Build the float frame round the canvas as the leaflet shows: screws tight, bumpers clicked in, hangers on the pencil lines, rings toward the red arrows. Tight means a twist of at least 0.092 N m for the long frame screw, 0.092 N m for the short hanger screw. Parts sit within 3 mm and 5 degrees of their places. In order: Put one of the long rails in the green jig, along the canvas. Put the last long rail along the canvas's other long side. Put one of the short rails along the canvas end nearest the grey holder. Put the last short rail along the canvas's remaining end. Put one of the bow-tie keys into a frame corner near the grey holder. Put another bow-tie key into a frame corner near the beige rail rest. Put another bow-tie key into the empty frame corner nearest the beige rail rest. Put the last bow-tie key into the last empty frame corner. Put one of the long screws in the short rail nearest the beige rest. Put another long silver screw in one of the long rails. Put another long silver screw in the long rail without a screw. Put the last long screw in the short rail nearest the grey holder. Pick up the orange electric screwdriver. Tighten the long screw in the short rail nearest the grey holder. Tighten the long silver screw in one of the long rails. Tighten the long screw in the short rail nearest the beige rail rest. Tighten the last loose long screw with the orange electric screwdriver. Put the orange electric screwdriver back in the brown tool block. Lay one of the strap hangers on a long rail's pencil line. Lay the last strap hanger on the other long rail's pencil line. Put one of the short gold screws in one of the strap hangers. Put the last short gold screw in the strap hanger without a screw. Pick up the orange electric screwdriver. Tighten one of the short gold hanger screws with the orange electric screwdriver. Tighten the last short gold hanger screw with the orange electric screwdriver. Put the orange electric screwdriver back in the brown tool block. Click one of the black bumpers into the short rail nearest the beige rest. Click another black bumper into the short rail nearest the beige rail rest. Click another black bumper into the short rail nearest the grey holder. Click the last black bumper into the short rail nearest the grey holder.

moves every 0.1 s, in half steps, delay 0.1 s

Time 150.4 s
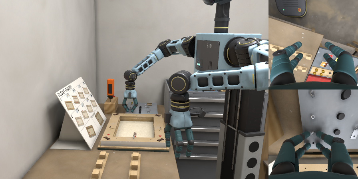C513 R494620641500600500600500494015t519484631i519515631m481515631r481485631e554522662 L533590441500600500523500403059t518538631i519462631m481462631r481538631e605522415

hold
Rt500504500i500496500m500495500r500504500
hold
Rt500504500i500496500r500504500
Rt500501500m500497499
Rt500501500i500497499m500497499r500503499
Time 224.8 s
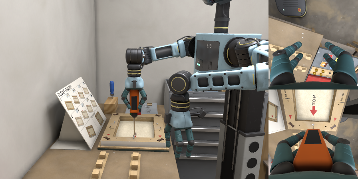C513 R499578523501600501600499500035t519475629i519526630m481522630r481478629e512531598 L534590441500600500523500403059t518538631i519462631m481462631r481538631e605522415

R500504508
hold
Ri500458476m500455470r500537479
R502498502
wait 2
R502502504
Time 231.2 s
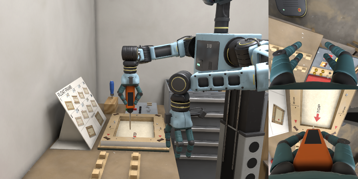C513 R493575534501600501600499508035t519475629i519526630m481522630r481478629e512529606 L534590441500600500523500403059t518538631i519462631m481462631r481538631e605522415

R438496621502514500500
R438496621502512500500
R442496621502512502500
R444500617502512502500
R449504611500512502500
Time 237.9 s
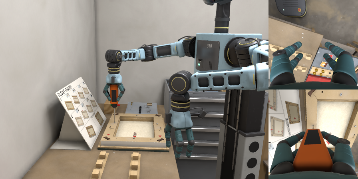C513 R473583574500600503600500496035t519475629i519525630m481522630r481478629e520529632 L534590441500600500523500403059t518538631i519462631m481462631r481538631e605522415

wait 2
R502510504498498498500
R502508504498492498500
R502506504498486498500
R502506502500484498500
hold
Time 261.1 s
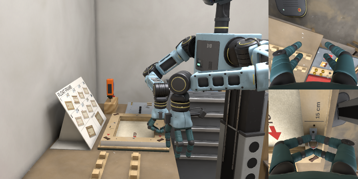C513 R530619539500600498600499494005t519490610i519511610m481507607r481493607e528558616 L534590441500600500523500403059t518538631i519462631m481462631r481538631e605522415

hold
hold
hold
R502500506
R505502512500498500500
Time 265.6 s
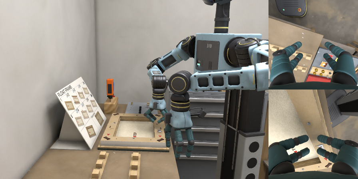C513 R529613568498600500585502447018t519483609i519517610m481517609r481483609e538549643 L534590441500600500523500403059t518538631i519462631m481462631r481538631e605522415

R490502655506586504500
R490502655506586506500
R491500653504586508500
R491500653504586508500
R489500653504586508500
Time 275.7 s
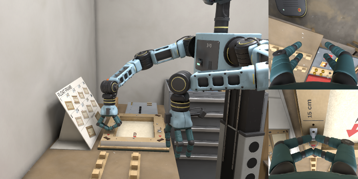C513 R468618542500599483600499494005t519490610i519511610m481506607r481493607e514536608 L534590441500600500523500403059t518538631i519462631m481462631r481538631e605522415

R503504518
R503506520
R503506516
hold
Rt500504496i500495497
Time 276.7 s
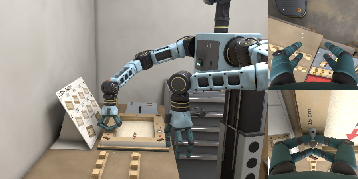C513 R469619545499598483600500494005t519489610i519510608m481506607r481493607e515537610 L534590441500600500523500403059t518538631i519462631m481462631r481538631e605522415

hold
hold
hold
R504500502t500505497i500495498
hold
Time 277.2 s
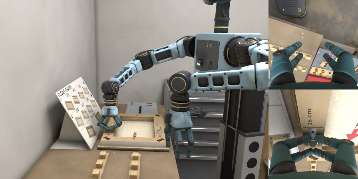C513 R469619545499598483600500494005t519489610i519511609m481506607r481493607e515537610 L534590441500600500523500403059t518538631i519462631m481462631r481538631e605522415

R504502504
R502500504
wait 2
Rt500503498i500495497m500499499
Rt500501499i500498499m500499500r500501500
Rt500499500i500501500m500501500r500499500
Rt500496500i500504500m500503500r500497500
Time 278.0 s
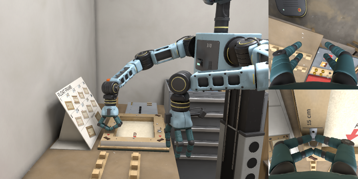C513 R469620546499598483600500494006t519489610i519511610m481507608r481493608e515537611 L534590441500600500523500403059t518538631i519462631m481462631r481538631e605522415

Rt500494500i500506500m500505500r500494500
Rt500493500i500508500m500508501r500492501
Rt500494499i500507499m500507501r500493501
Ri500506499m500505501r500495501
Rt500500499i500501499
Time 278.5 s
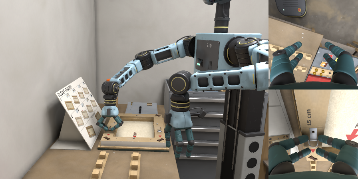C513 R469620546499598483600500494021t519481609i519519609m481515608r481485609e515537611 L534590441500600500523500403059t518538631i519462631m481462631r481538631e605522415

Ri500498500m500502500
Rt500502500i500497500
Ri500497500m500501500
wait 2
R502476502r500501500
R502450506r500500501
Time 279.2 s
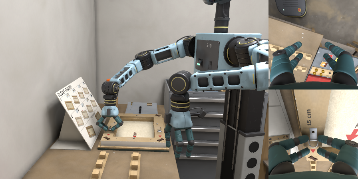C513 R469619546499598483600500494018t519483609i519517609m481517609r481484609e515537611 L533590441500600500523500403059t518538631i519462631m481462631r481538631e605522415

R507422524512500499500r500500501
R514410545524500499500r500499500
R517420551528500499500
R514442547526500497500r500500499
R510470532518500497500
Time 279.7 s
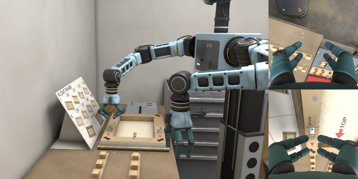C513 R471604552498600494600501494018t519483609i519517609m481517609r481483609e514529616 L534590441500600500523500403059t518538631i519462631m481462631r481538631e605522415

hold
hold
hold
hold
Rt500499503i500501503m500501503r500498503
Rt500489514i500511514m500511514r500488514
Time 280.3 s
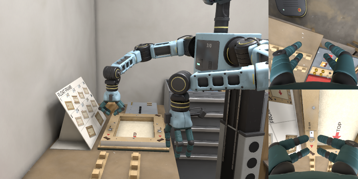C513 R471602555500600500600500494018t519483609i519517609m481517609r481483609e513526617 L533590441500600500523500403059t518538631i519462631m481462631r481538631e605522415

Rt500473521i500530522m500529522r500470522
Rt500461518i500542519m500542519r500458519
Rt500464509i500537510m500537510r500463510
Rt500478501i500521502m500521502r500479502
hold
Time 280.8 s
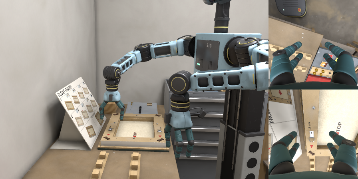C513 R471602555500600500600500494095t519444632i519555632m481555632r481445632e513526616 L533590441500600500523500403059t518538631i519462631m481462631r481538631e605522415

Rt500497499i500505499m500505499r500495499
hold
R502490502t500512500i500490499m500490499r500511499
R502476502t500512500r500512500
R505470520t500511500i500489500m500489500r500511500
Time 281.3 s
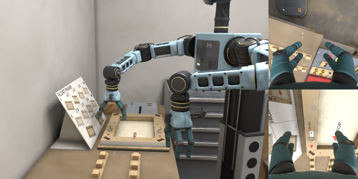C513 R471601555500600500600500494102t519441632i519560632m481560632r481440632e513526617 L533590441500600500523500403059t518538631i519462631m481462631r481538631e605522415

R512478549t500510499i500489499m500489499r500510499
R518490581t500511500i500489500m500489500r500511500
R521502599498500500500t500511500i500489500m500488500r500511500
R521508607t500512500i500488500m500488500r500512500
R523510607t500512500i500488500m500488500r500511500
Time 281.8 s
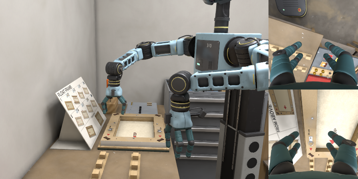C513 R474598566499600500600501494072t519456631i519545631m481544631r481455631e517524627 L534590441500600500523500403059t518538631i519462631m481462631r481538631e605522415

R523510607500500498500t500512500i500488500m500488500r500511500
R523510605t500512500i500488500m500488500r500512500
R523512607t500512500i500488500m500488500r500512500e551490564
R523512607500500498500t500512500i500488500m500488500r500513500e553488559
R523510607t500506500i500487500m500488500r500513500
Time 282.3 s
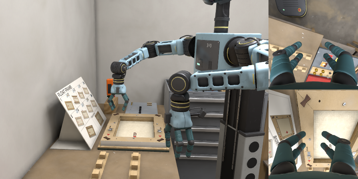C513 R478600589499600499600501494036t519475631i519528631m481527631r481471632e528523644 L533590441500600500523500403059t518538631i519462631m481462631r481538631e605522415

R523510605t500506500i500494500m500494500r500506500
R523510605i500495500m500495500r500506500
R523510605498500500500t500505499i500495498m500495498r500506498
R523510605t500501500i500499500m500499500r500502500
R521510605i500499500m500499500r500501500
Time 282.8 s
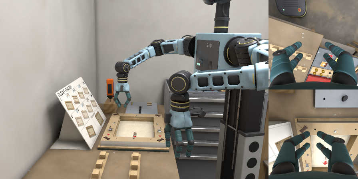C513 R484603614500600497600500494014t519486631i519515631m481515631r481485631e544521658 L533590441500600500523500403059t518538631i519462631m481462631r481538631e605522415

R523510605
R523510605
R523510605500502500500
R523510603
R523510603
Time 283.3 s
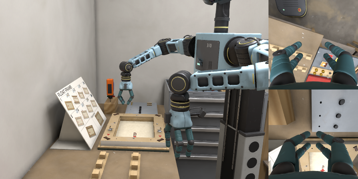C513 R488605637500600497600500494014t519485631i519515631m481515631r481485631e555519663 L533590441500600500523500403059t518538631i519462631m481462631r481538631e605522415

R521510605500500500500
R523510605
R523510605
R523510603
R523512603500500500500
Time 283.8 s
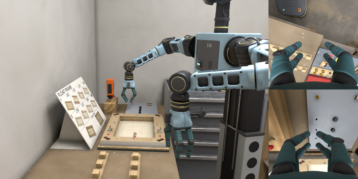C513 R493608659500600496600500494014t519485631i519515631m481515631r481485631e561518665 L533590441500600500523500403059t518538631i519462631m481462631r481538631e605522415

R520520591
R516532573
R512536547
R505532524
R504520508
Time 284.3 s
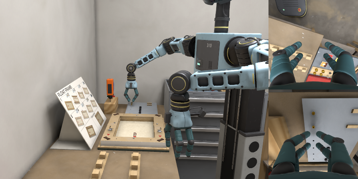C513 R496613675500600495600499494014t519485631i519515631m481515631r481485631e560518665 L533590441500600500523500403059t518538631i519462631m481462631r481538631e605522415

hold
hold
hold
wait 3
R502498496
hold
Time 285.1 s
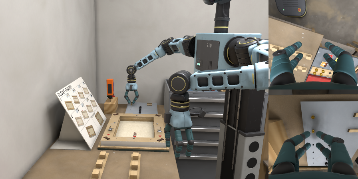C513 R496616676500600496600500494014t519485631i519515631m481515631r481485631e559519664 L533590441500600500523500403059t518538631i519462631m481462631r481538631e605522415

R502498496
hold
hold
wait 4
R502506500
R502516500
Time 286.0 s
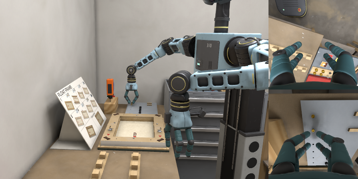C513 R496615676500600496600500494014t519485631i519515631m481515631r481485631e559519664 L533590441500600500523500403059t518538631i519462631m481462631r481538631e605522415

R502524500
R502526500
R502520500
R502512500
hold
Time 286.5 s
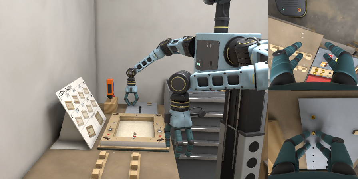C513 R496620676500600496600500494014t519485631i519515631m481515631r481485631e557520664 L533590441500600500523500403059t518538631i519462631m481462631r481538631e605522415

R504504500
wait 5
R502500500t500499500
R502498502
hold
hold
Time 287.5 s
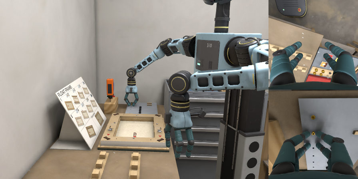C513 R496620676500600496600500494014t519485631i519515631m481515631r481485631e557521664 L533590441500600500523500403059t518538631i519462631m481462631r481538631e604522415

R504500502
R504504500
hold
hold
hold
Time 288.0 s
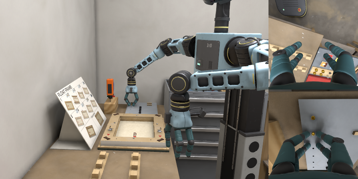C513 R496620676500600496600500494015t519484631i519515631m481515631r481485631e557521664 L534590441500600500523500403059t518538631i519462631m481462631r481538631e605522415

Rt500504500i500496500m500495500r500505500
hold
Rt500505500
Rt500501499r500502499
Rt500503499i500495498m500495498r500505498
Rt500503499r500505498
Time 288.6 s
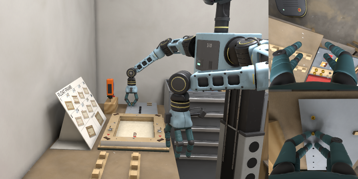C513 R496620676500600496600500494008t519487631i519511631m481510631r481490631e557521664 L534590441500600500523500403059t518538631i519462631m481462631r481538631e604522415

hold
Ri500497499
hold
hold
R504480500
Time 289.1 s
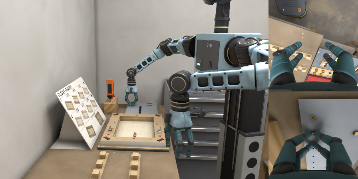C513 R496620676500600496600500494006t519488630i519510630m481507630r481493630e557521664 L533590441500600500523500403059t518538631i519462631m481462631r481538631e604522415

R504458496m500499500r500501500
R511434471500494502500t500501500i500498500
R521428441500488502500
R531446404500480502500e557484513 Le498500502
R540470378500474500500
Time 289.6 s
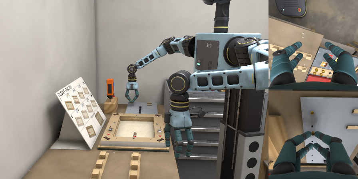C513 R498612672499600496600501497006t519488631i519510631m481507630r481493630e563517666 L533590441500600500523500403059t518538631i519462631m481462631r481538631e605522415

R543492362500470500500t500502499
R545500358500470500500
R545502356500470500500
R547500356500470500500
R549500355498470498500t500501500i500497499
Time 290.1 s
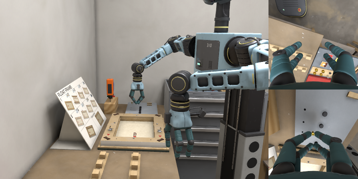C513 R506608645499600498599501517006t519488630i519511631m481507630r481493630e570515667 L533590441500600500523500403059t518538631i519462631m481462631r481538631e604522415

R547500356498470500500
R547500356498470500500
R547500356500470500500
R547500356500470500500
R547500358500470500500
